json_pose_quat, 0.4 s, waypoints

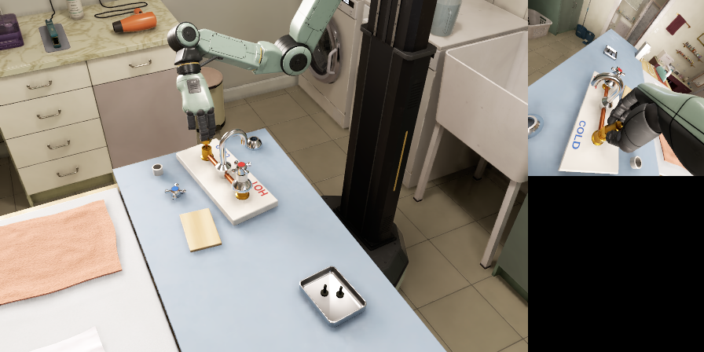R 596 67 115, 0 0 -100, 22 98 0, 11, tips 20 38 149, 31 67 150, 9 70 150, -14 52 67. Base. Camera 1003 1190 957, -36 -67 -65, -88 47 0
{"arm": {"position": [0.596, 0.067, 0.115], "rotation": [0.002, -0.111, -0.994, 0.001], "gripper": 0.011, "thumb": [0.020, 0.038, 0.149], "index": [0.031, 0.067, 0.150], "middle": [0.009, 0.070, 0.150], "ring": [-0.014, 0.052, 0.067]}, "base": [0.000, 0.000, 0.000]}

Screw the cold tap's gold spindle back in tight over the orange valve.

{"arm": {"position": [0.596, 0.067, 0.098], "rotation": [0.002, -0.118, -0.993, 0.001], "gripper": 0.000, "thumb": [0.022, 0.058, 0.143], "index": [0.029, 0.058, 0.147], "middle": [0.008, 0.060, 0.145]}, "base": [0.000, 0.000, 0.001]}
